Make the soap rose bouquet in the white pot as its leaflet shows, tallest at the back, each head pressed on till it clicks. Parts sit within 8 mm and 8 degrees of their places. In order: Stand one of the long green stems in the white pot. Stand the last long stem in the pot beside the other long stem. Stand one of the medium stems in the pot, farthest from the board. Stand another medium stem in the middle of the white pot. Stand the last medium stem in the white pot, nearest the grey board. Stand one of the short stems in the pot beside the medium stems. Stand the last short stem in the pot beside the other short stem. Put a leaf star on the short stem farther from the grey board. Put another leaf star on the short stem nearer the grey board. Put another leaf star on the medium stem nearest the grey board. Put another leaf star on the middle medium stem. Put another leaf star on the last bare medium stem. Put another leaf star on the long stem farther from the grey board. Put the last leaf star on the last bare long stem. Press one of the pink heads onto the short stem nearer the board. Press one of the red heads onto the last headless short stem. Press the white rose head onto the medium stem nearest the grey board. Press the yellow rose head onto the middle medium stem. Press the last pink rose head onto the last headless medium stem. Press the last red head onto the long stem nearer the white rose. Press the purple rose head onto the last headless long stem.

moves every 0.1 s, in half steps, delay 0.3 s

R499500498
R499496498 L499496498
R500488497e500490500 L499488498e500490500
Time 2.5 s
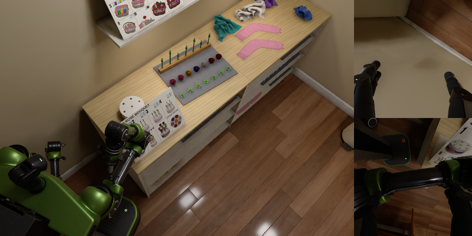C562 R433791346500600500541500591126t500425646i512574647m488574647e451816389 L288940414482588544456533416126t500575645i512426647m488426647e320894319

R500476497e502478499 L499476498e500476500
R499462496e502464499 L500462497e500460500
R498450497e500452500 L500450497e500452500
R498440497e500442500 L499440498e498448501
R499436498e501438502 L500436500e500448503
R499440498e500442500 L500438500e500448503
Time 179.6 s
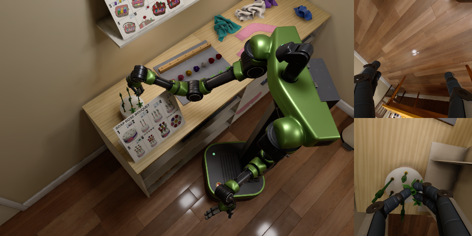C562 R441832472507600496582492443003t500488642i512508645m488507645e528815465 L561889300470588463594533501126t500575645i512426647m488426647e630843373

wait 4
R502498503
R502500506
R501500512
R501502514
R501502514
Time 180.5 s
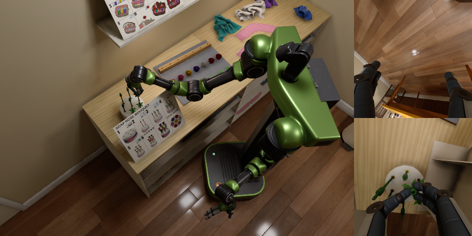C562 R440832472506600496583493445003t500488642i512508645m488507645e528815465 L561889300470588463594533501126t500575645i512426647m488426647e630843373

R501502514
R501502514
R501502514
R499502513
R499502513
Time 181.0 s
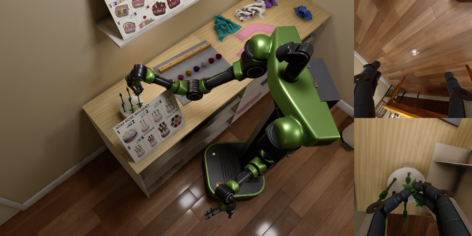C562 R440833475506600496583493445003t500488642i512508645m488507645e528815466 L561889300470588463594533501126t500575645i512426647m488426647e630843373

R500504510
R501506509
R502510506
R502512503
R503512500
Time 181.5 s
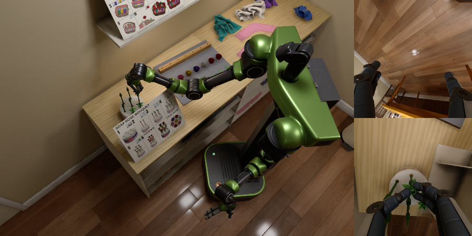C562 R439834478506600496583493445003t500488642i512508645m488507645e528815468 L561889300470588463594533501126t500575645i512426647m488426647e630843373

R503512500
R503512498
R503512498
R503512498
R503512498
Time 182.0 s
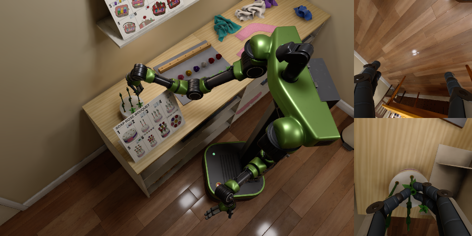C562 R439836478506600496583493445003t500488642i512508645m488507645e529816468 L561889300470588463594533501126t500575645i512426647m488426647e630843373

R505512496
R505512496
R503510498
hold
hold
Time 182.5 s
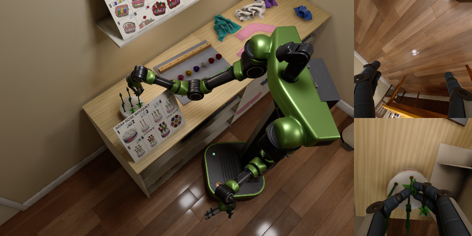C562 R439839478506600496583493445003t500488642i512508645m488507645e530817468 L561889300470588463594533501126t500575645i512426647m488426647e630843373

R503500500t500514494
Rt500508497i500493496m500494496
Rt500496501i500506500m500507500
Rt500488503i500515501m500515501
Rt500486504i500516502m500517502
Rt500486504i500515502
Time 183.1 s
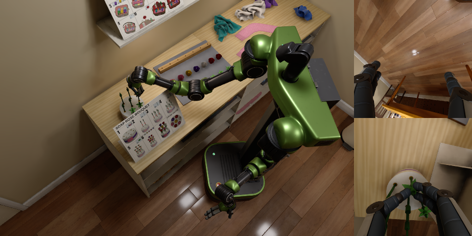C562 R440840478506600496583493445004t500488642i512509645m488508645e530818468 L561889300470588463594533501126t500575645i512426647m488426647e630843373

Rt500490503i500506501m500506501
Rt500497501i500501500
Rt500501500
Rt500503499
hold
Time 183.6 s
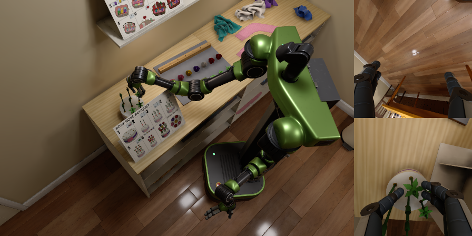C562 R440841478506600496583493445036t500472647i512525647m488524647e530818468 L561889300470588463594533501126t500575645i512426647m488426647e630843373

hold
R502496499m500499500
R502480499
R507464503500502500500
R526462516500510500500
R552476531500522500500
R578498547500534500500
R595516557502542499500
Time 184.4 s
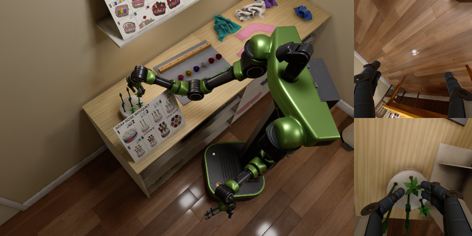C562 R440837478506600496583493444033t500474646i512524647m488524647e530817468 L561889300470588463594533501126t500575645i512426647m488426647e630843373

R607528559502544499500
R609532559502544499500
R611534558502544499500
R613534557502546499500
R611536555502546499500
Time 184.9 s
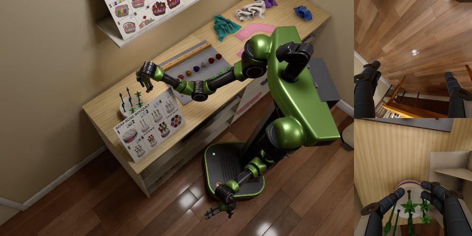C562 R457838488504600495566494425033t500474646i512524647m488524647e542828471 L561889300470588463594533501126t500575645i512426647m488426647e630843373

R611536555502546499500
R612538552500546497500
R612538552500546497500
R612538552502544499500
R612538552503544498500
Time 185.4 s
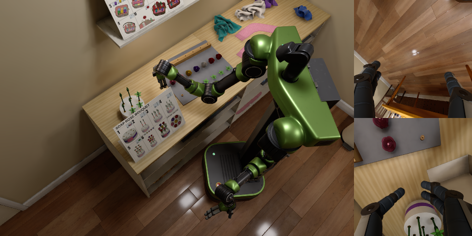C562 R478845499502600495540494409033t500474646i512524647m488524647e555836473 L561889300470588463594533501126t500575645i512426647m488426647e630843373

R612538552503544498500
R612538552502546499500
R611538551502546499500
R612538550502544499500
R612536550502544499500
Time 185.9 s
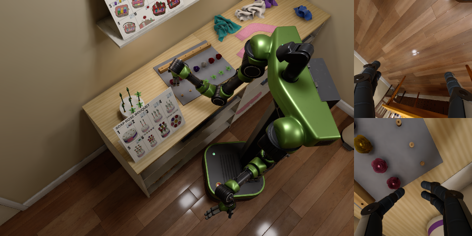C562 R504854512501600495505495400033t500474646i512524647m488524647e576844474 L561889300470588463594533501126t500575645i512426647m488426647e630843373

R614534551502544499500
R615532550502544499500
R614532548503544498500
R608528543503544498500
R599524537503542498500
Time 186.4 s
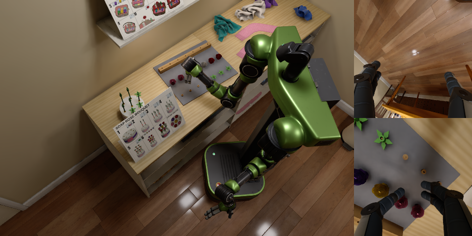C562 R525862522499600496475495403033t500474646i512524647m488524647e588846471 L561889300470588463594533501126t500575645i512426647m488426647e630843373

R578516530502538499500
R560512521502532499500
R537506513502526499500
R523504508502520499500
hold
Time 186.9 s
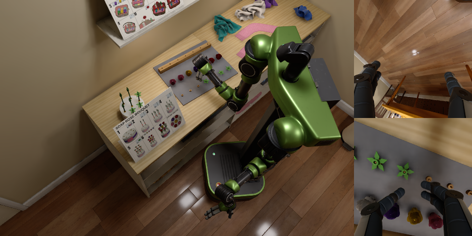C562 R547868531499600497446497416033t500474646i512524647m488524647e598847466 L561889300470588463594533501126t500575645i512426647m488426647e630843373

R506500501
hold
hold
hold
hold
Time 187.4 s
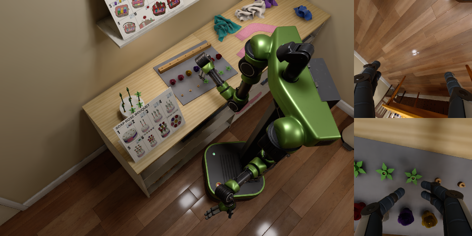C562 R552869533499600498435498424033t500474646i512524647m488524647e599847466 L561889300470588463594533501126t500575645i512426647m488426647e630843373

hold
R507508493
R513518488
R517528483
R518534484501502502500
R513538488
R509536491
R505524496
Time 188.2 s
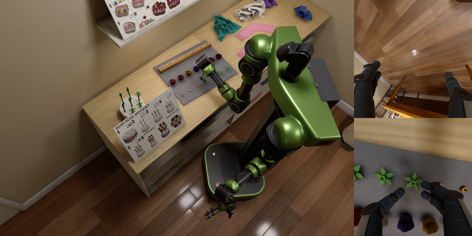C562 R554872531499600498435498424033t500474646i512524647m488524647e601847464 L561889300470588463594533501126t500575645i512426647m488426647e630843373

R502512499
hold
hold
hold
Rt500505500i500495500m500495500
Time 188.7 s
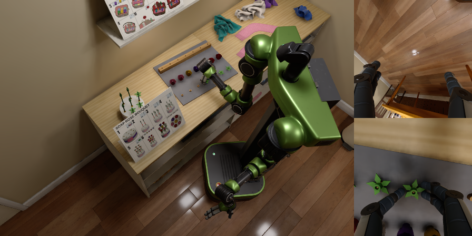C562 R555878529498600498434498425033t500474646i512524647m488524647e604847460 L561889300470588463594533501126t500575645i512426647m488426647e630843373

hold
Rt500505500i500495500m500494500
Rt500505500i500495500m500494500
Rt500501500i500494500m500494500
Ri500494500m500494500
Ri500494499m500498499
Ri500493499
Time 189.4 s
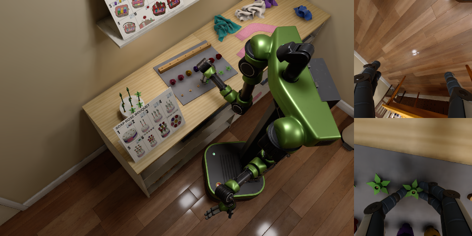C562 R555878530498600498434498424023t500479646i512520647m488518647e604847460 L561889300470588463594533501126t500575645i512426647m488426647e630843373

Ri500493499m500499499
Ri500493499
Rt500510497i500492497m500492498
Rt500519493i500486494m500486495
Rt500525488i500480490m500481492
hold
Rt500516493i500485493m500487494
